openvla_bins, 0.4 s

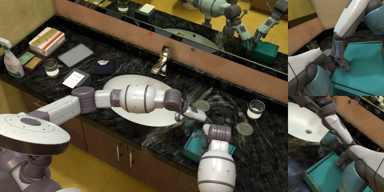R 291 239 1544, -10 72 69, 20 -66 72, 95, tips 21 0 153, 30 115 155, 6 117 154. L 274 186 1640, 9 78 62, -99 16 -6, 74, tips 22 -11 153, 30 -104 155, 6 -106 155. Base. Camera 2242, 2 -65 -76

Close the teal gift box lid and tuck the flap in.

128 128 129 127 128 128 194 128 131 128 128 126 128 128 124 128 128 124 125 128 128 128 158 128 127 128 128 126 127 128 129 128 128 128 128
